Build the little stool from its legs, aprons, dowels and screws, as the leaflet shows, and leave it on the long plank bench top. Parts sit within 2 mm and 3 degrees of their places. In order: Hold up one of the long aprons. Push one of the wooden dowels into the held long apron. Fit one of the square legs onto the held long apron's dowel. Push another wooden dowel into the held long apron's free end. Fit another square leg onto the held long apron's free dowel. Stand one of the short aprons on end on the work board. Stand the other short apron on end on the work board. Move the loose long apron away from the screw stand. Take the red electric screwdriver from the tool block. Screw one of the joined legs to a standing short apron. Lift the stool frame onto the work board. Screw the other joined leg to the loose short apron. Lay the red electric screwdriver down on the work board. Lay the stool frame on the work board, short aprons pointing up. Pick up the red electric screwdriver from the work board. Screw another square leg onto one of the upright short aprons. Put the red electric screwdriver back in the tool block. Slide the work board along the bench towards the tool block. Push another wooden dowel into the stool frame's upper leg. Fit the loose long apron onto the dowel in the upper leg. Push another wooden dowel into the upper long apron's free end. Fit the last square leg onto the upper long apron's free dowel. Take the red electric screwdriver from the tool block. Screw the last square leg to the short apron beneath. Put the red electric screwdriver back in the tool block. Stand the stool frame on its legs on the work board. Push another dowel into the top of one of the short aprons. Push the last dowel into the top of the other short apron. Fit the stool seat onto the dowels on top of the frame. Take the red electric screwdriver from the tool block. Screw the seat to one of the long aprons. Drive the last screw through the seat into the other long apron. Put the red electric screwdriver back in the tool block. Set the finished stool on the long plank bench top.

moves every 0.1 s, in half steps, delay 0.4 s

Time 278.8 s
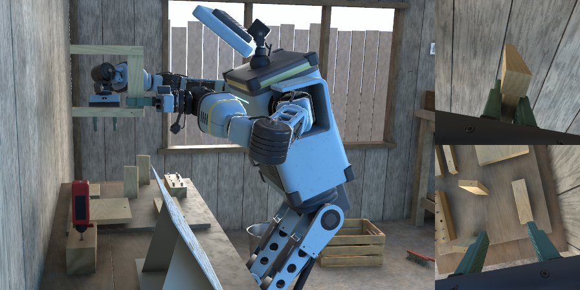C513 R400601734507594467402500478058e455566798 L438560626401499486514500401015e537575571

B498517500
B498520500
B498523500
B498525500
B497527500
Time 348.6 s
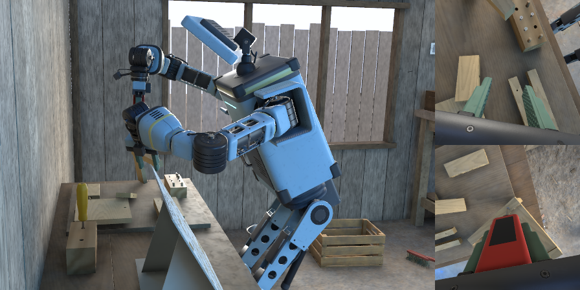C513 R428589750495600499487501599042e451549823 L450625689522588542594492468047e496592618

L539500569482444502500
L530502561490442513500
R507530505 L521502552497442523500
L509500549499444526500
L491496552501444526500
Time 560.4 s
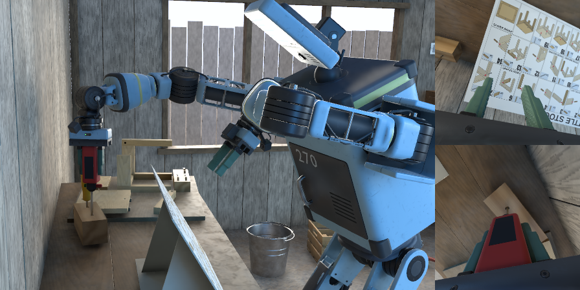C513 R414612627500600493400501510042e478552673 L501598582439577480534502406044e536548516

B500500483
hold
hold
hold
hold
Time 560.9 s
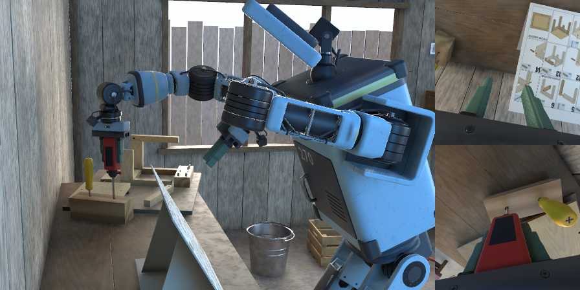C513 R420612664501600499404501529042e492552693 L497597601436576492516502401044e519548530

hold
R500498500
hold
hold
R500512500
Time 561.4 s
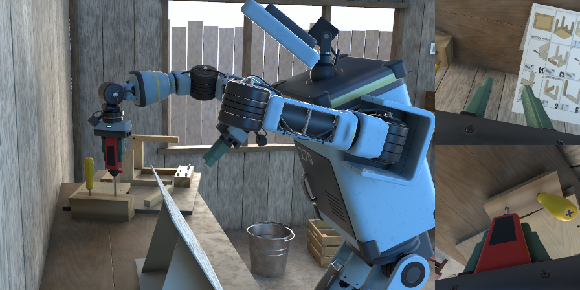C513 R421612666500600500405500530042e492552694 L497598602436576492515502401044e518548531

R500526500
R500534500
R500530500
R500532500
R500528500
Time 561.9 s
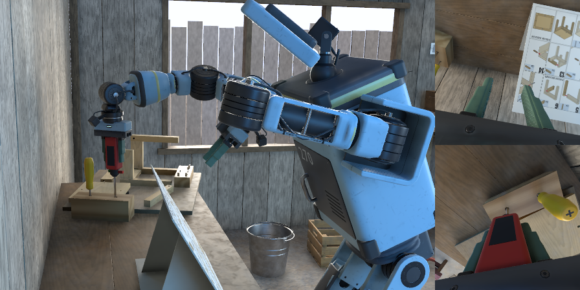C513 R421613666500600500405500530042e492552694 L497597602436576492515502401044e518548531

R500516500
hold
hold
R500498500
B500500501
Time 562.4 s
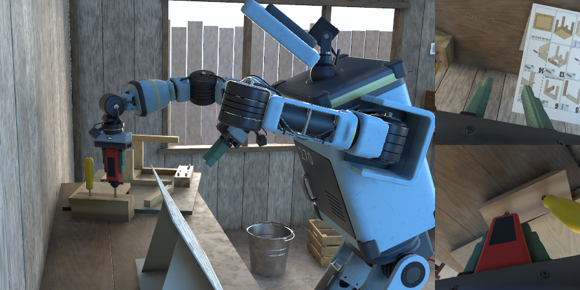C513 R421622666500600500405500530042e492556694 L497598602436576492515502401044e518548531

B500500508
B500500520
B500500535
B500500549
B500500560
B500500568
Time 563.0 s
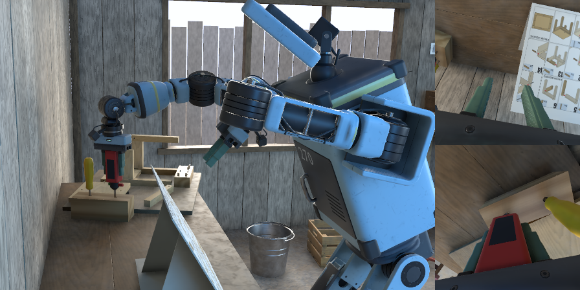C513 R420623662501600501404500528042e489556691 L498597600436576491517502402044e520548529

B500500572
B500500573
B500500572
B500500567
B500500558
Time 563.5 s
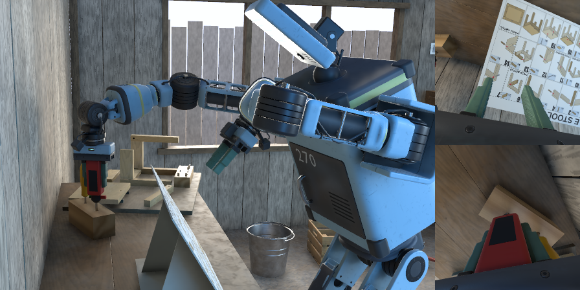C513 R413623621500600501400500506042e474556665 L503598578440576477539502408044e541548513

B500500547
B500500535
B500500520
hold
hold
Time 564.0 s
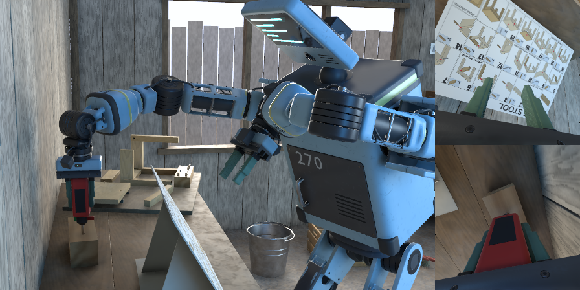C513 R415623580500600501401500484042e466556640 L512598558446576464558502418044e561548504

hold
hold
hold
R500506500500500500500
R500514500
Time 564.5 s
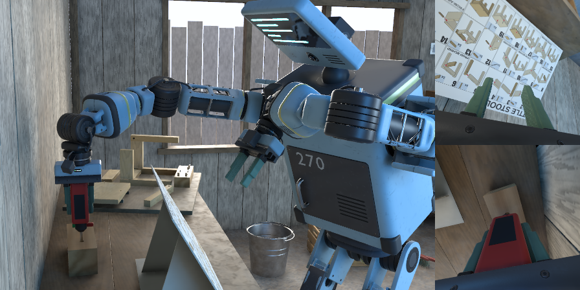C513 R417623571500600500402500479042e464556631 L515598554448576462562502421044e569548502

R500512500
hold
hold
hold
hold
hold
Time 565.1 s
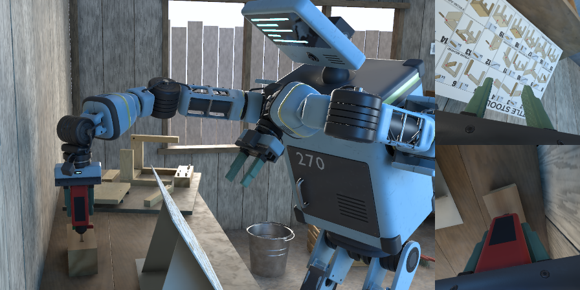C513 R417625571500600500402500479042e464557631 L515597554448576462562502421044e569548502

hold
hold
hold
hold
hold
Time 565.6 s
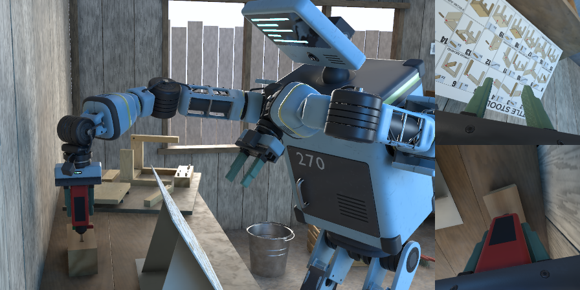C513 R417625571500600500402500479042e464557631 L515598554448576462562502421044e569548502

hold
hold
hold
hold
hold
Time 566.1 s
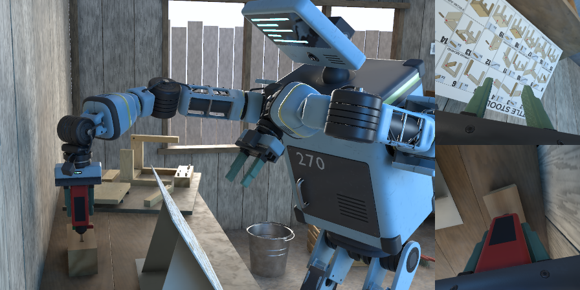C513 R417625571500600500402500479042e464557631 L515598554448576462562502421044e569548502

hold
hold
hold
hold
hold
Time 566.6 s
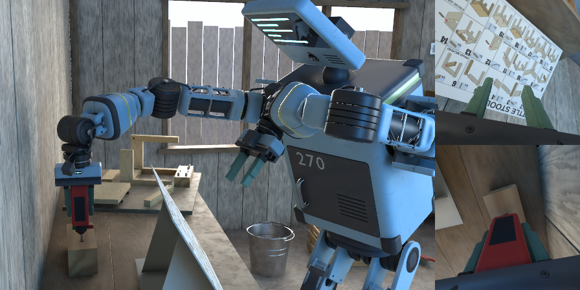C513 R417625571500600500402500479042e464557631 L515597554448576462562502421044e569548502

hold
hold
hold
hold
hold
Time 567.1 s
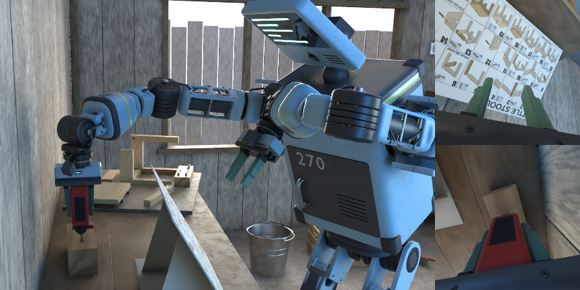C513 R417625571500600500402500479042e464557631 L515597554448576462562502421044e569548502

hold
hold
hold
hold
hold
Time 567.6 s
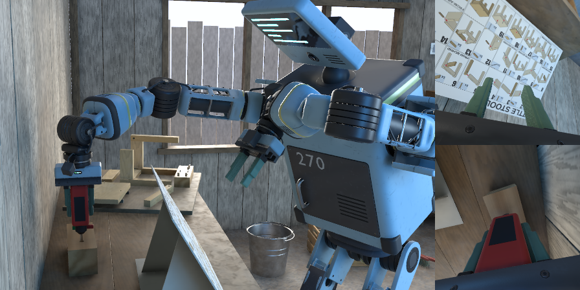C513 R417625571500600500402500479042e464557631 L515597554448576462562502421044e569548502

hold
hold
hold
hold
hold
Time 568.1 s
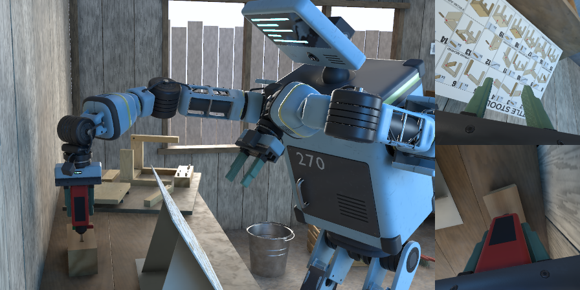C513 R417625571500600500402500479042e464557631 L515597554448576462562502421044e569548502

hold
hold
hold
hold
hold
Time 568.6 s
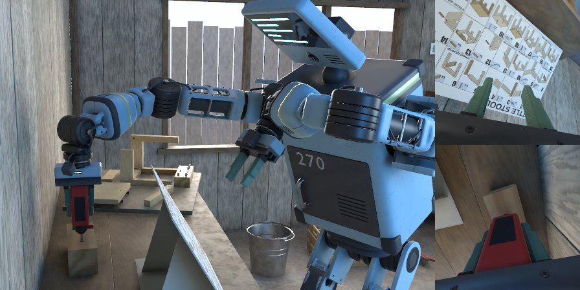C513 R417625571500600500402500479042e464557631 L515597554448576462562502421044e569548502

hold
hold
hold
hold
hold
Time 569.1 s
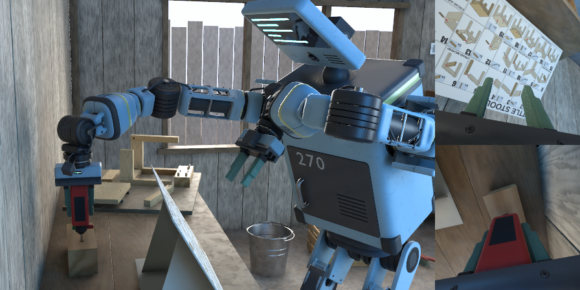C513 R417625571500600500402500479042e464557631 L515597554448576462562502421044e569548502

R500498500
hold
hold
hold
hold
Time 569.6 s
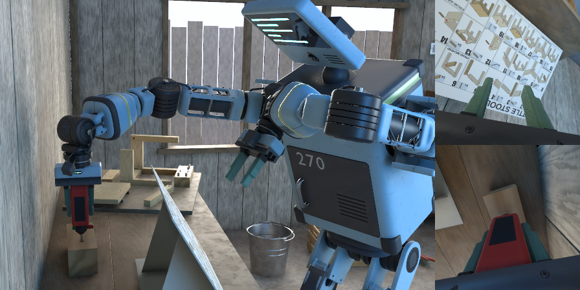C513 R417625571500600500402500479042e464557631 L515597554448576462562502421044e569548502

R500500500500500500533
hold
hold
hold
hold
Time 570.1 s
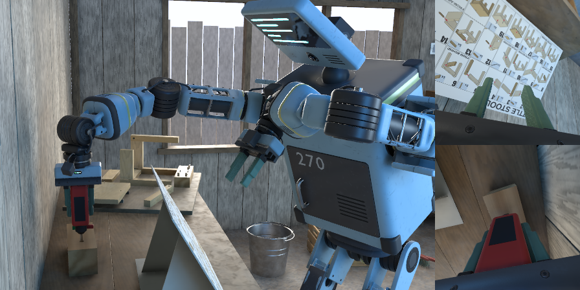C513 R417624571500600500402500479049e464557631 L515597554448576462562502421044e569548502

hold
R500488500
R500466500
R500440500
R500422500
R500420500
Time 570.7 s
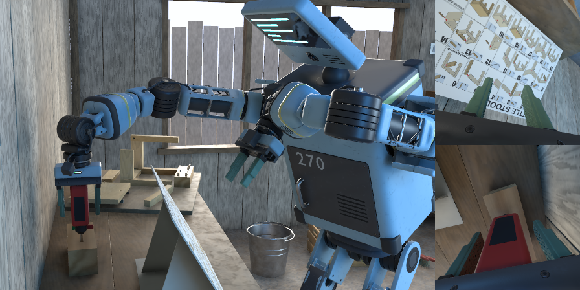C513 R417624571500600500402500479075e464557631 L515597554448576462562502421044e569548502

R500436500
R500460500
hold
hold
hold
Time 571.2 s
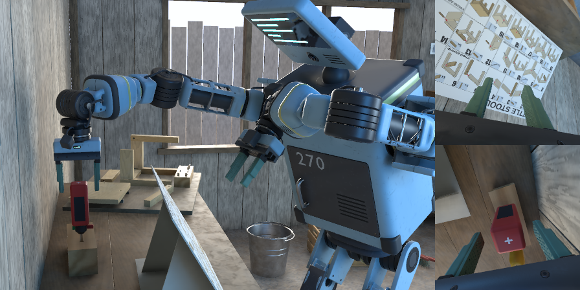C513 R417606571500600499402500479075e466549631 L515597554448576462562502421044e569548502

hold
R500500500 B500500499
B500500492
B500500480
B500500465
R498500502 B500500451
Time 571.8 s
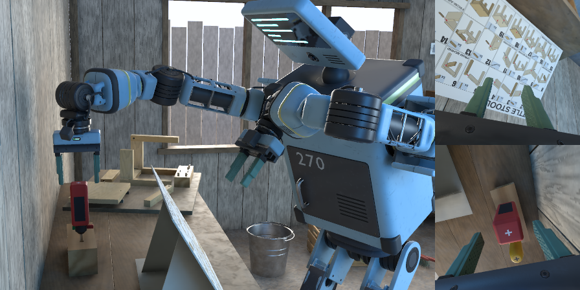C513 R417603571500600500402500479075e466548631 L515597554448576462562502421044e569548502

B500500440
B500500432
B500500427
B500500426
B500500429
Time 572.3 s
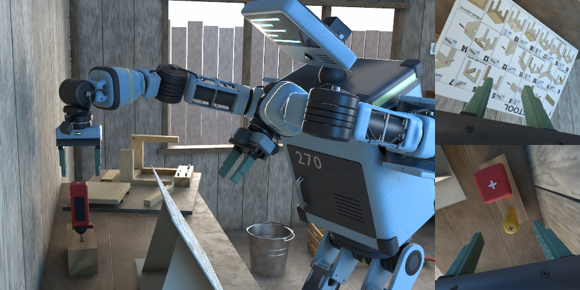C513 R414603593500600500400500491075e468548643 L509598564444576468552502415044e558548505

B500500434
B500500441
B500500452
B500500465
B500500479
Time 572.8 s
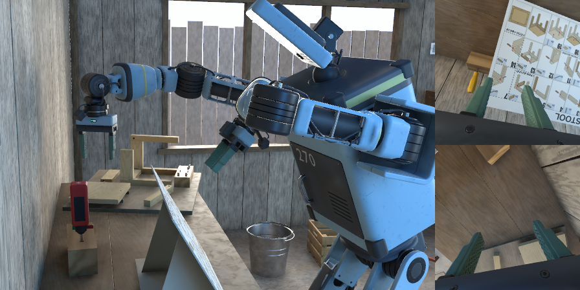C513 R415603642500600499402500517075e481548676 L499597589438576484528502404044e532548519

hold
B500498500
B500496501
B501493500
B501491500
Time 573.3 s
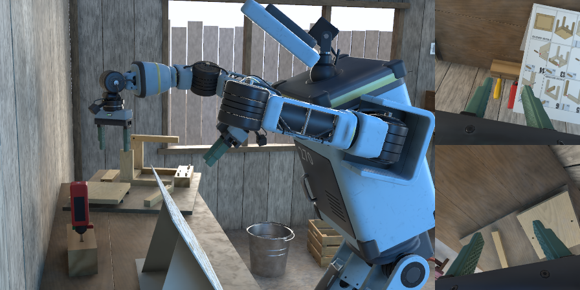C513 R421603667500600499405500531075e493548694 L497597603436576493514502401044e518548531

B501489500
B501487500
B501484500
B502482500
B502480500
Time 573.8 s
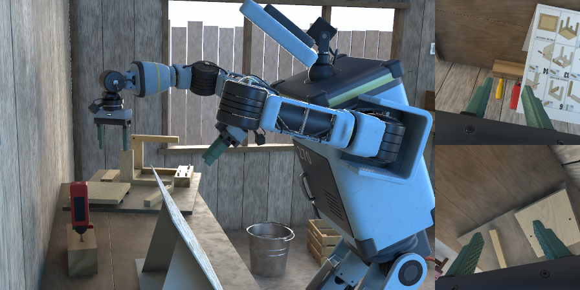C513 R420603670500600500405500530075e492548696 L496598605436576493514502401044e517548533

B502478500
B502475500
B503473500
B503472500
B503471500
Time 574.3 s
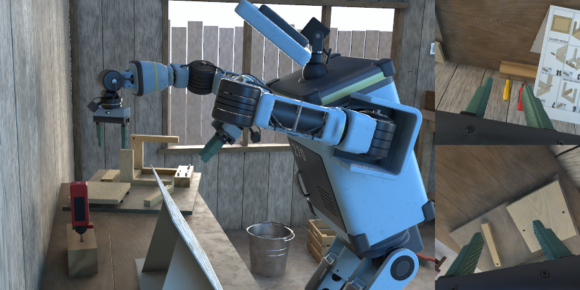C513 R417603678500600500405500530075e490548705 L493598614436576493514502401044e514548542

B502469500
B503467500
B503466500
B503465500
B503463500
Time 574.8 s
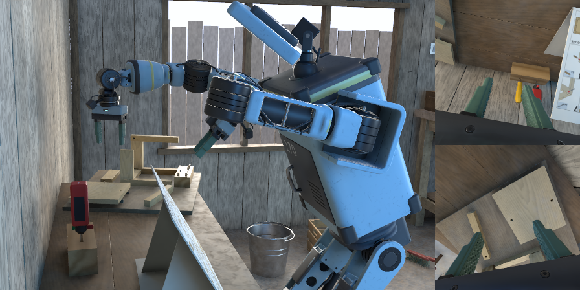C513 R413603693500600500405500530075e485548719 L489598629436576493514502401044e510548556

B504462500
B504462500
B503461500
B503460500
B504460500
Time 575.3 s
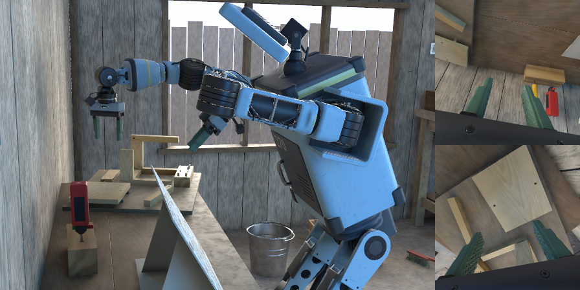C513 R407603711500600500405500530075e480548737 L483597647436576493514502401044e505548573

B504460499
B504459500
B504459500
B503459500
B503459500
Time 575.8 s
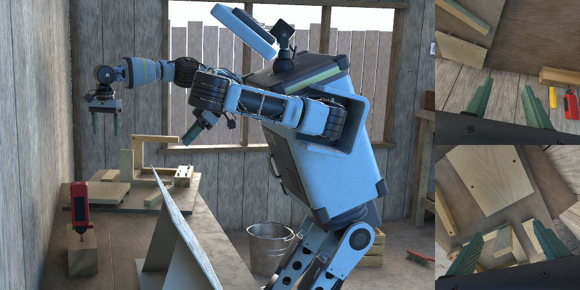C513 R401603732500600500405500531075e474548757 L477597667436576493514502401044e498548594

B504460500
B504461500
B503462500
B503462500
B503463500
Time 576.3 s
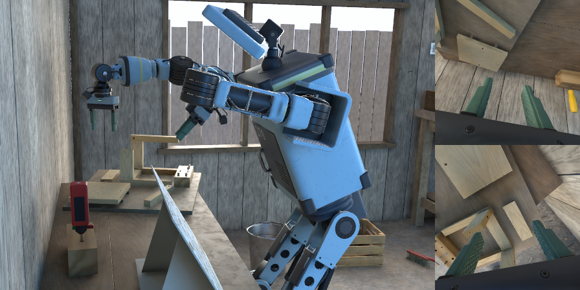C513 R394603753500600500405500531075e467548778 L471597689436576493514502401044e492548615

B504464500
B504465500
B503466500
B502468500
B502470500
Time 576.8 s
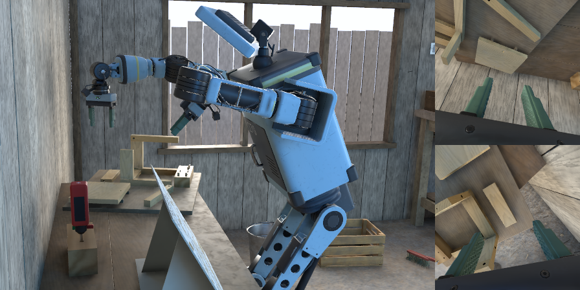C513 R388603772500600500405500531075e461548798 L465597708436576493514502401044e486548635

B503472500
B503473500
B502475500
B502477500
B502479500
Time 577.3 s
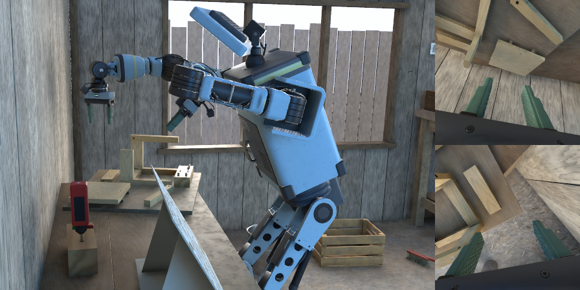C513 R383603789500600499405500531075e456548815 L459597725436576493514502401044e480548652

B502481500
B502483500
B501485500
B501488500
B501490500
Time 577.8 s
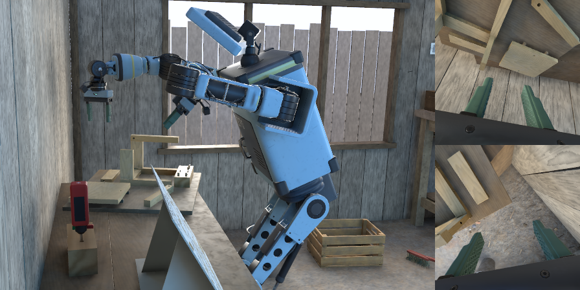C513 R379603801500600500405500531075e452548828 L456597737436576493514502401044e476548665

B501492499
B500495500
hold
hold
hold
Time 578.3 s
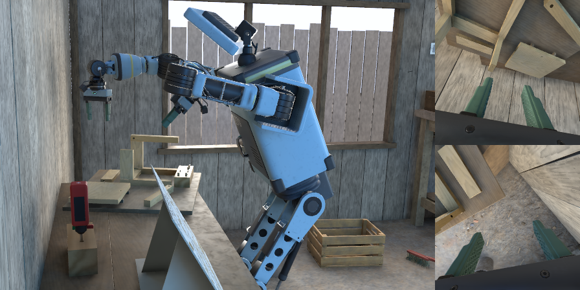C513 R377603808500600500405500531075e449548835 L453597744436576493514502401044e474548672

hold
hold
hold
hold
hold
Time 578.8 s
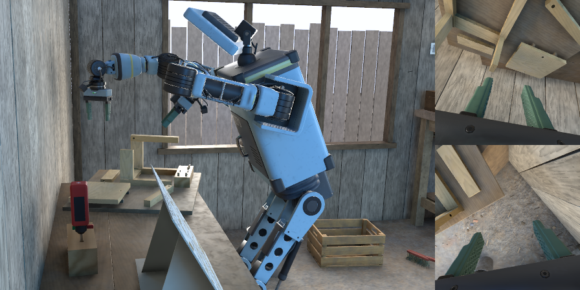C513 R377603808500600500405500531075e449548836 L453597744436576493514502401044e474548673

R500508500e496512503 L500508500e496512501
R500526500500500498500e493542511 L500522500500500498500e488544500
R500540500e490566517 L500534500e484566500
R498532502500500500500e490568519 L498532500e484564502
Re496552515 L500516502500500502500e488544504
R500498500500500502500 L502502502
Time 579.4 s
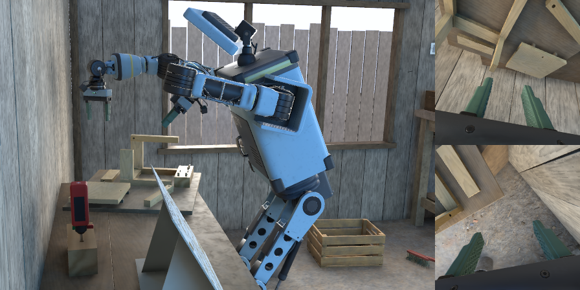C513 R377604808500600500405500530075e449549836 L453598744436576493514502401044e473549673

R500490498
hold
L500504500500500500500
hold
R510512503498498500535 L500500500
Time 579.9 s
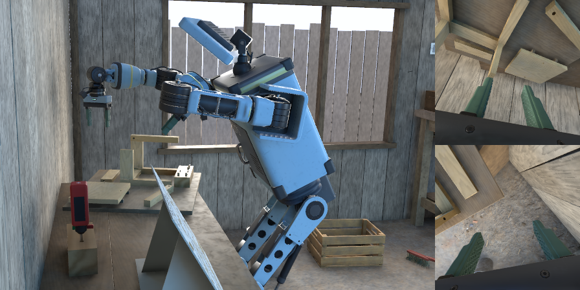C513 R377610809500600499405501530075e447563840 L453604745436577493514502401044e470562673

R533532506494492501500
R558554510488484502500
R578570514484478502500
R591582514482476502500
R593584514480476503500
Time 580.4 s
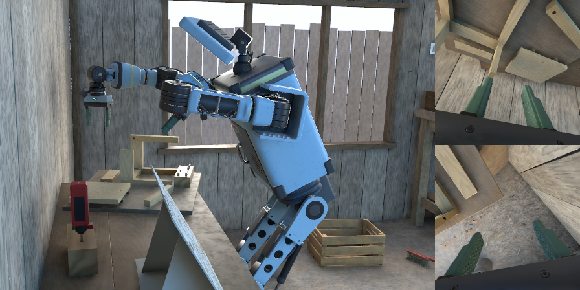C513 R378610809500600499405500530083e448563841 L453604744436577493514502401044e470562673

R584588507482478502500
R562596496486484502500
R538596485492490501500
R518578482
R504552483498498498500
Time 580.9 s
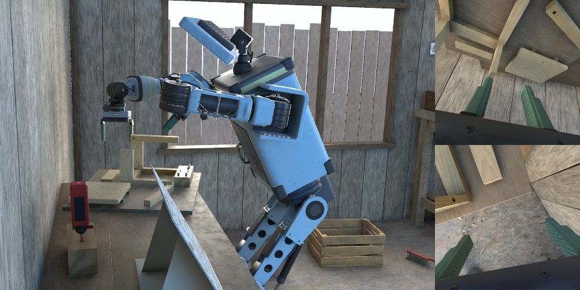C513 R400632812499599484400500509110e464575869 L453604745436577493514502401044e470562673

R501524492
hold
R500500502
hold
R500510498
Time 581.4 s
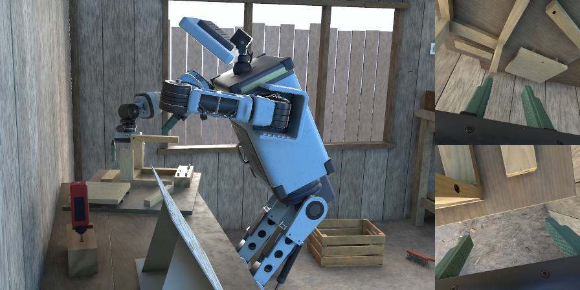C513 R407651809499598479400500503110e465581869 L453604744436577493514502401044e470562673

R499530492
R500540486
R499528478500500502500
R495514474
R492504471500498500500
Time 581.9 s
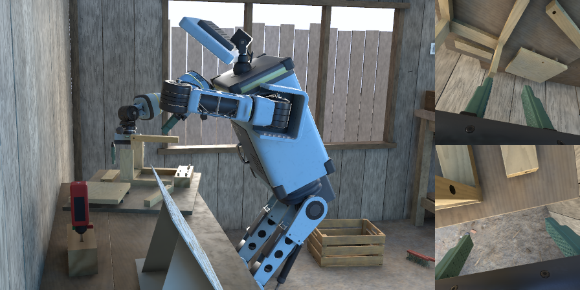C513 R407652809500598479400500503110e464582869 L453604744436577493514502401044e470562673

R492502467500496500500
R490498457498494500500
R489498459498494500500
R489496459
R491498459498496500500
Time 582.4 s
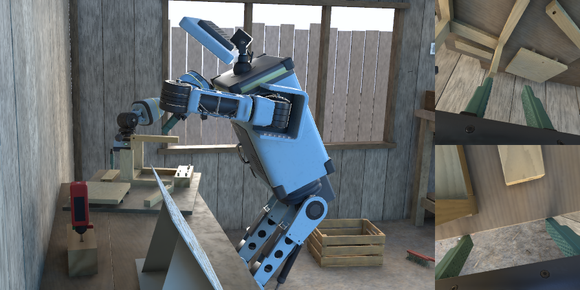C513 R406659804500598480400500502110e461585864 L453604745436577493514502401044e470562674

R491498459496496501500
R491496459496496501500
R491496461498496500500
R491498459498496500500
R492498459496496501500
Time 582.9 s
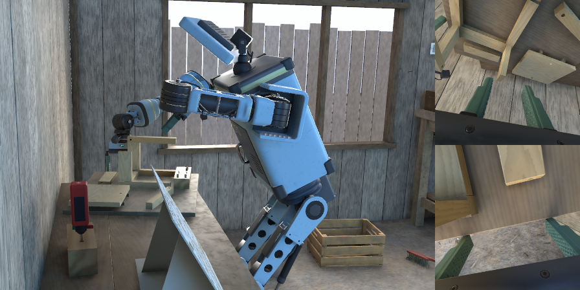C513 R403659796500598481400500498110e456586858 L453604745436577492514502401044e470562673

R492498459496496501500e484496472
R492498459496496501500
R492496459498496500500
R492498459498496500500
R493498465
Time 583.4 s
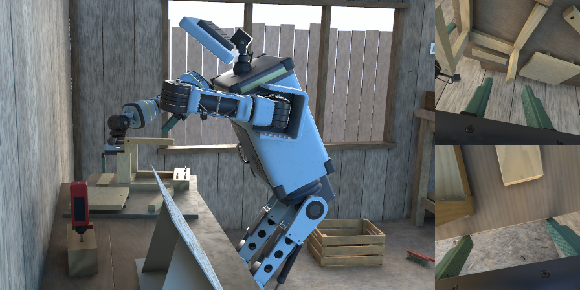C513 R400659788501598481400500494110e452586851 L453604745436577493514502401044e470561673

R499498476496498499500
hold
hold
R497498478498498500500
R493498465
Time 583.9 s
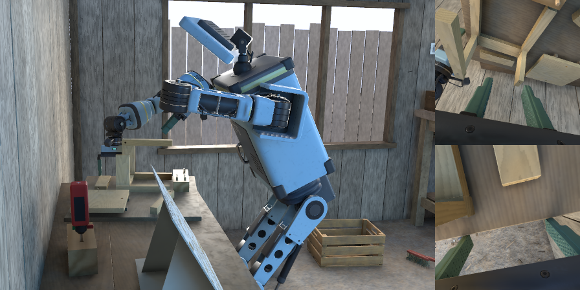C513 R398659780502598481400500491110e449587845 L453604745436577493514502401044e470561673

R494496452496496501500
R494496454496496501500
R494498456496496501500
R494498458496496501500
R494498456498496500500
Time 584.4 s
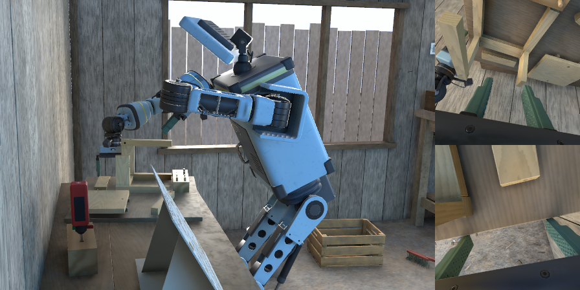C513 R397659778502598481401500490110e448587842 L453604745436577492514502401044e470561673

R496498456498496498500
R496498456496496499500
R494498456496496501500
R494498456
R496498456498496500500
